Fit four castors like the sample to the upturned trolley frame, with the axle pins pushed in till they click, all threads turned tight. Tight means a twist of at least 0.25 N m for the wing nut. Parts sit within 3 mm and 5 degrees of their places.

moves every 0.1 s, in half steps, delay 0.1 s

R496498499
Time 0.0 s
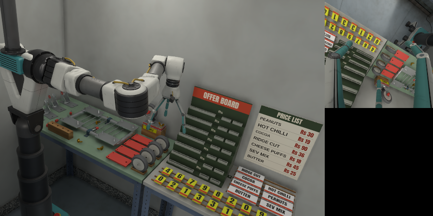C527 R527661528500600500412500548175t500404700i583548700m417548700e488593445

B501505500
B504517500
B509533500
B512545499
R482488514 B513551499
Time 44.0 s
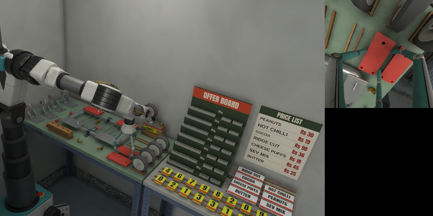C527 R480741571500600500452500412085t500450700i541525699m458525699e459620499

Rt500512498i488491498m512491498
Rt500512498i491492498m509492498
Rt500515499i491489499m508490499
Rt500514499i493489499m506490499
hold
Ri494488499m505489499
hold
R496492499
R496466499i495488499m504490499
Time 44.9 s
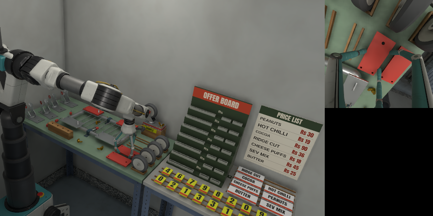C527 R480741571500600500452500412076t500451699i536523699m464522699e459620499

R494434501
R479400511i496488498m504489499
R453386524
R414412545
R384450561499498502500i496489499m503489499
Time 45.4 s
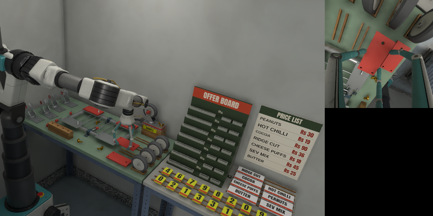C527 R476725574500600500452501413077t500450699i536522699m464522699e457614495

R364488574
R361504577
R379508568
R401508552
R440504532
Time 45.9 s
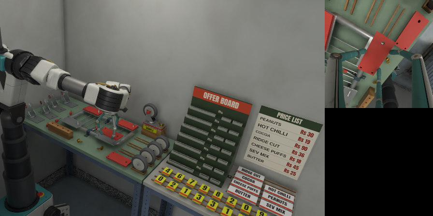C527 R449723588500600500452500412077t500450699i536522699m464521699e461623503

R469500514
hold
hold
hold
R505506507e502496504
R511512511498500499500
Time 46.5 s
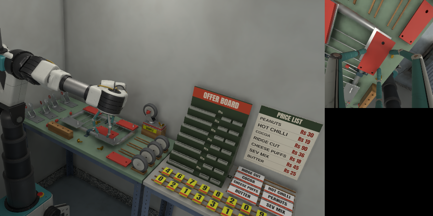C527 R444723591499600500452500412077t500450699i536522699m464521699e462628507

R511514511
R508510506
R502506501
R498506499
R496518499
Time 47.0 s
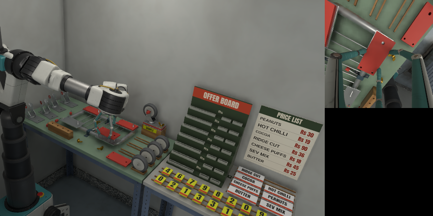C527 R446726593500600499452499412077t500450699i536522699m464521699e463630510

R496530499
R496536499
R498534499
R497522500
hold
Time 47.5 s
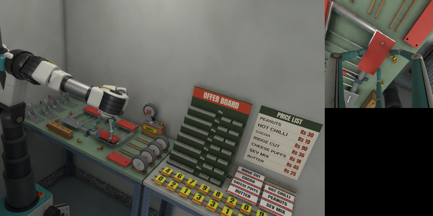C527 R446732593500600499452499412077t500450699i536522699m464521699e463632511

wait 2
Rt500512499i497492499m502493499
Rt500504500i499497500m501497500
Rt500499500i501500500m499500500
Rt500499500i501501500m499501500
Rt500499500i502501500m498501500
Rt500498500i503501500m497501500
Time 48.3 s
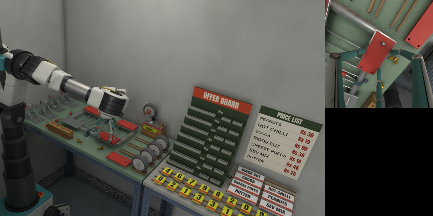C527 R446734593500600499452499412080t500447699i537523699m463523699e463632511

Rt500495500i507503500m493503500
Rt500490500i513506500m487507500
Rt500493500
Rt500498500
Rt500502500
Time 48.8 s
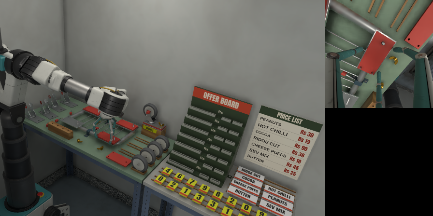C527 R446734593500600499452499412106t500438699i550529699m450529699e463632511

hold
hold
Rt500501500
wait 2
R498472499
R499446494t500503500i497498500m503498500
R515428471
R531434441t500507500i491495500m509494500
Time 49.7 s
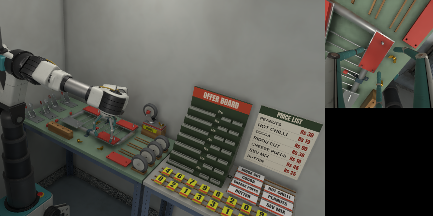C527 R447729593500600499452499412102t500442699i549528699m451529699e463631510

R553464407t500501500i499500500m501499500
R563498387t500506500i494497500m506496500
R570522377t500500501i502501500m498501500
R572532376t500499500
R566532384t500498500e462434445
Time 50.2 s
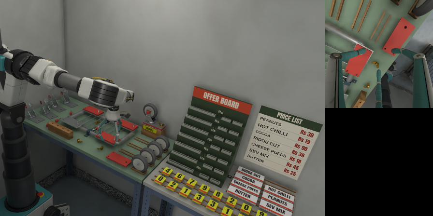C527 R459725572500600499452499412091t500447700i545526699m456525699e457614495

R557532398501502498500
R545532423
R529532447
R515524471
R504512488
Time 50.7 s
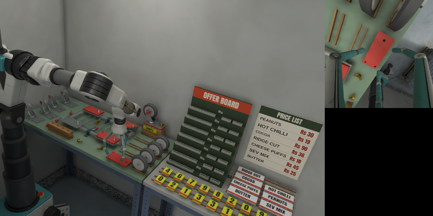C527 R469732555500600500452500412094t500446700i546527699m454526699e451604487

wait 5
R496498502
hold
R496498502
hold
hold
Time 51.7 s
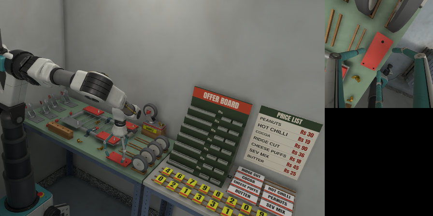C527 R470734553500600500452500412094t500446700i546527699m454526699e451604487

R497504500
R497514500
R497524500
R497530500
R498528499
R497522500
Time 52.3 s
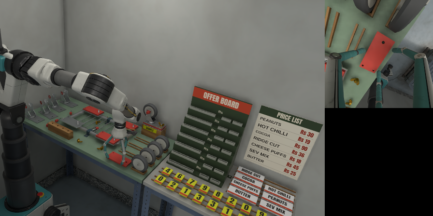C527 R470738553500600500452500413094t500446700i546527699m454527699e453606488

R497512500
hold
hold
Rt500503500i497499500m503499500
Rt500508500i493496500m508496500
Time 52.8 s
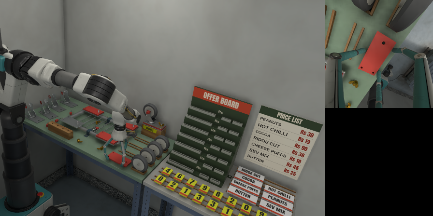C527 R470741554500600500452500413094t500446700i546527699m454526699e454608489

Rt500505500i496498500m504498500
Rt500504500i495497500m505496500
Rt500508499i490493499m509493499
Rt500511498i487491498m513491498
Rt500512499i491492499m510492499
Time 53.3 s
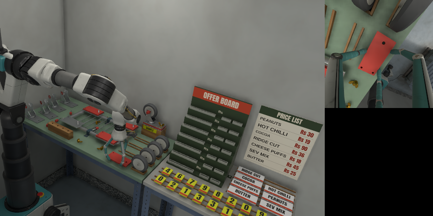C527 R470741554500600500452500412079t500451699i538524699m462524699e454608489

Rt500516498i491490499m509491499
Rt500515499i493489499m506491499
Rm505490499
Ri494488499m505489499
hold
Ri495488499m505489499
R494480501
R491452505i496488498m503489499
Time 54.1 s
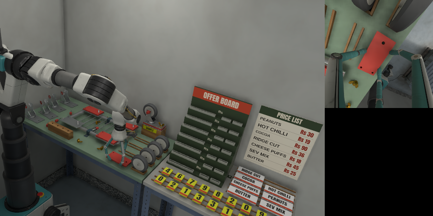C527 R470741554500600500452500412076t500450699i535522699m465522699e454608489

R469434524
R430434554
R393450581
R375466598
R370478604499498502500
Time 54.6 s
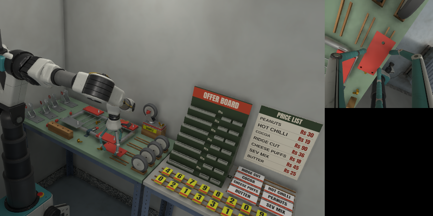C527 R458730563500600500452500412076t500450700i536522699m465521699e453606489

R369482606
R366482606
R366482606
R367484605e530612620
R367484605e523608640
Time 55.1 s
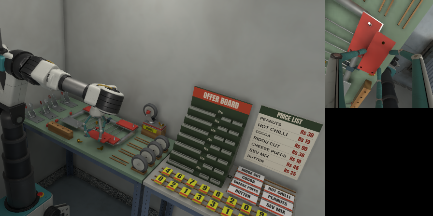C527 R431726585500600499452499412076t500450700i536522699m465521699e461626504

R367482605e511606655
R367482605e495604666
R367482605e479598674
R365482605e463586677
R369484603
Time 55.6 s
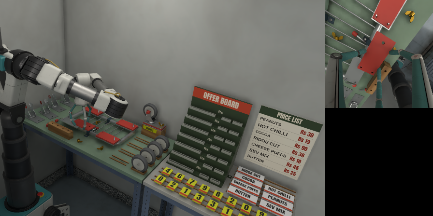C527 R403723608500600499452499412076t500450700i536522699m465521699e463650539

R374486597i497489499m502489499
R393494581
R420506560
R450512535
R475510516
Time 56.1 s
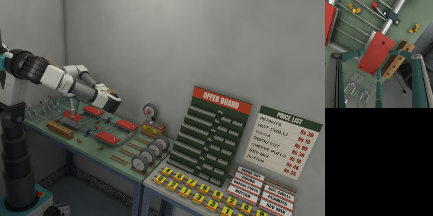C527 R381723626500600499452499412076t500450700i536522699m465521699e451663572

hold
hold
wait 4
R498498499
hold
hold
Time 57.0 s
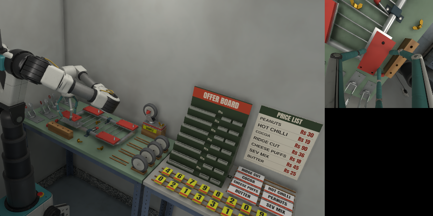C527 R379724627500600499452499412076t500450700i536522699m465521699e449665575

hold
R506504502501498498500
R513510505
R513512505
R508508503
R502506501
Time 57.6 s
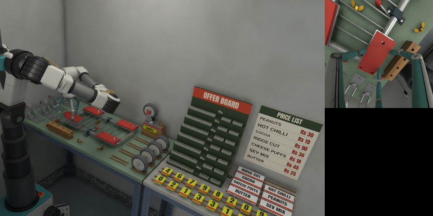C527 R381726628500600500453500412076t500450700i536522699m465521699e450665574

R497508500
R496520499
R497532498
R497536498
R498534499
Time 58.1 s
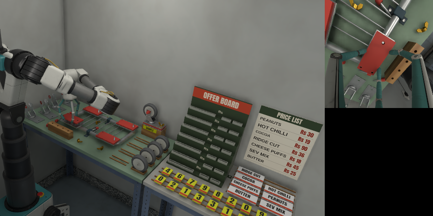C527 R381730628500600500453500412076t500450700i536522699m465521699e449666573

R498522499
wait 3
Rt500512499i497492499m502493499
Rt500504500i499497500m501497500
Rt500499500i501500500m499500500
Rt500499500i501501500m499501500
Rt500499500i502501500m498501500
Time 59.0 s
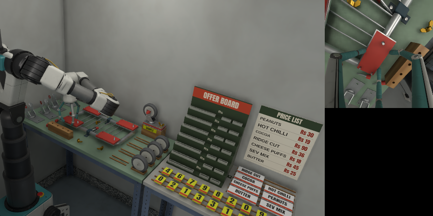C527 R381734628500600500453500412078t500448700i536522699m464521699e449667571

Rt500499500i503501500m497501500
Rt500495500i507503500m493503500
Rt500490500i513506500m487507500
Rt500492500i511506500m488506500
Rt500498500i507503500m493504500
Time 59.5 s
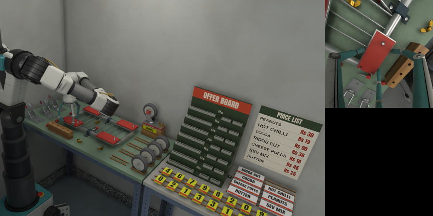C527 R381734628500600500453500412095t500441700i544527699m456526699e449667571

Rt500502500
Rt500503500
hold
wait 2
Re512482501
R497498500e520458513
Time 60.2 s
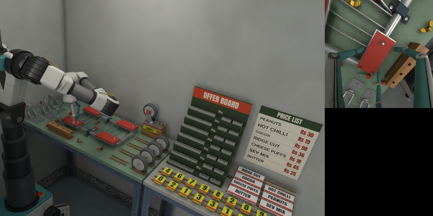C527 R381734628500600500453500412105t500441700i551529699m449530699e449667571

R497498500e529434525
Re529422531
Re528416532
Re521416534
Re520414533
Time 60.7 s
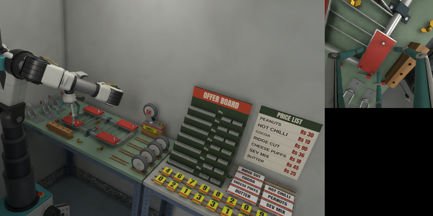C527 R381734628500600500453500412105t500441700i551529699m449530699e453655577

Re513414535
Re509410537
Re504410536
Re499410537
Re493410538
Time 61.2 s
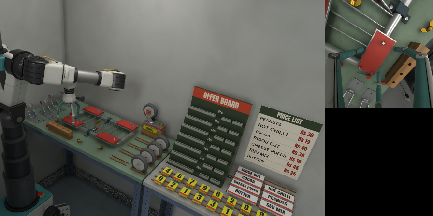C527 R381734628500600500453500412105t500441700i551529699m449530699e455637586

R497498500e485410542
Re484418533
Re488448521
hold
hold
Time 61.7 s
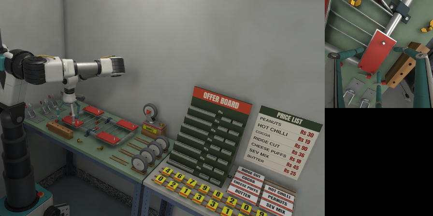C527 R381734628500600500453500412105t500441700i551529699m449530699e452620594

hold
hold
R491476508500498500500
R479454524500494500500t500502500i497498500m503498500
R453446557502488501500t500508500i492496500m507495500e467472543
R428454589500482500500t500512500i489494500m511494500
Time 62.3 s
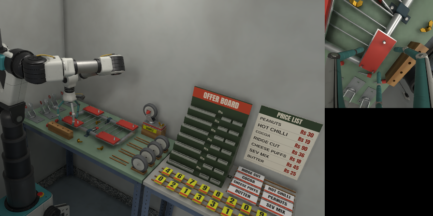C527 R380731630500600500454500411104t500441700i550529699m450529699e451617596

R410466612500478500500t500512500i489494500m511494500
R401470623500476500500t500512500i490494500m511494500
R398474624502474501500t500501500i498499500m502499500
R400474622502474501500t500512498i485491498m515491498
R400476622502474501500t500503500i498499500m502499500
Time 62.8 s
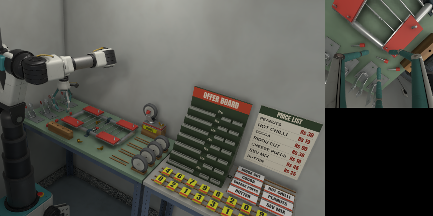C527 R363723652500600499468499405070t500458700i536521699m465521699e435616614

R400474622502474501500t500504500i499499500m501499500
R400476622503474500500i503502501m497502501
R403476617503476500500
R413478605503478500500
R431482585503482500500
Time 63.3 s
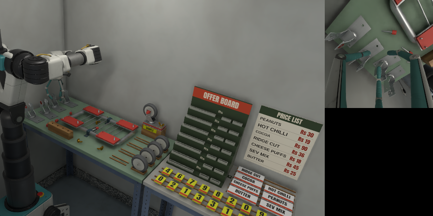C527 R342718678500600499487499401060t500464699i531518699m469518699e411619629

R455488554
hold
R493496505502498501500
hold
hold
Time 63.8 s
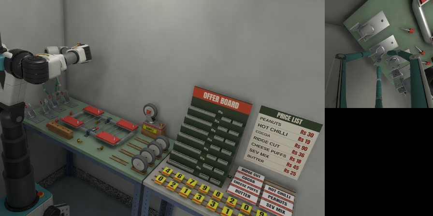C527 R333716690500600500495500400060t500464699i531518699m469518699e399621633

hold
hold
hold
R500500500
hold
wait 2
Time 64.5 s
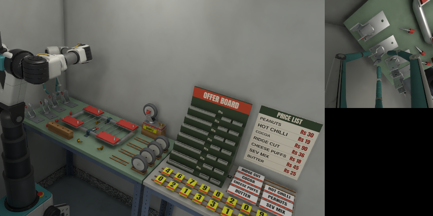C527 R334716690499600500496500400060t500464699i531518699m469518699e399621633

R499504494
R499512489
R499520489500500497500
R498526493
R497542498
R497558500
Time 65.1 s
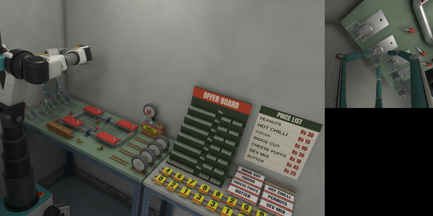C527 R334720689500600500496500400060t500464699i531518699m469518699e399622633

R498572499
R498576499
R498574499
R497566498
R498552499
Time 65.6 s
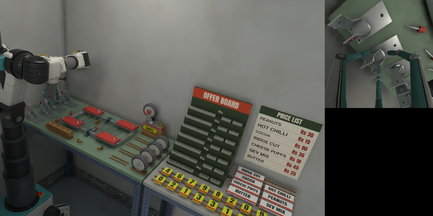C527 R334735689500600499495499400060t500464699i531518699m469518699e396631633

R498534499
R498516499
hold
hold
R498500499t500502500i498498500m502498500
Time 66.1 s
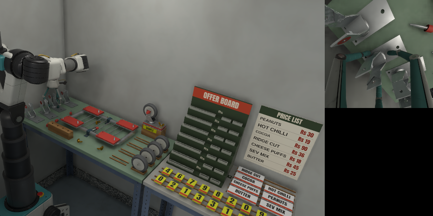C527 R334741689500600500496500400060t500464699i531518699m469518699e395636632

Rt500508500i493496500m507496500
Rt500512500i490494500m510494500
Rt500511500i490494500m510494500
Rt500513496i485491495m517490494
Rt500529489i466481485m536478484
Rt500541482i452472473m551470472
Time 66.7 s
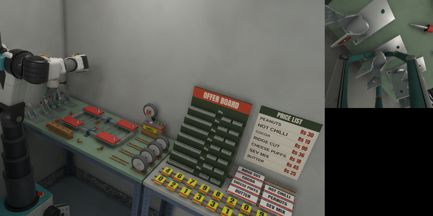C527 R334741689500600500496500400044t500471699i523513699m475515699e395636632

Rt500540484i453473475m549470474
Rt500536486i458475477m547472476
Rt500537486i457475477
hold
hold
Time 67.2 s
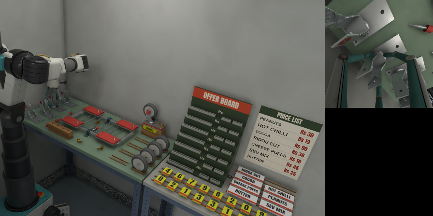C527 R334741689500600499495499400037t500474697i519511697m478515698e395636632

R497474498e506478502
R502444497
R531416493t500536486i456476477m546470475
R567408486t500535487i455476476m544468475
R607426480
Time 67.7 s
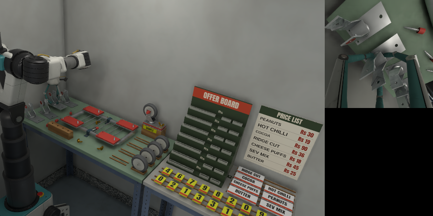C527 R337733688501600500496500400036t500476696i520512698m479516698e397631633

R634450475499498502500
R649472472
R653480470
R653484470498498499500
R652484471
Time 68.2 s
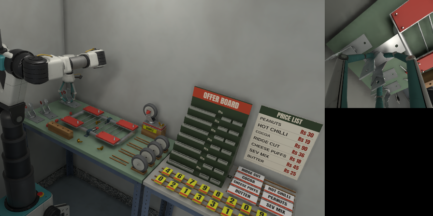C527 R366724683499600500496500400036t500476696i519512698m478516698e422622623

R650486470498498499500
R646486472498498499500t500534487i455476475m544467475e582484427
R628486476
R603488482
R561492487
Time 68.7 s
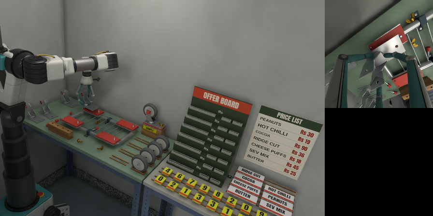C527 R397722677500600499498499400036t500476696i518513698m477515698e441619608

R528494494
hold
hold
hold
hold
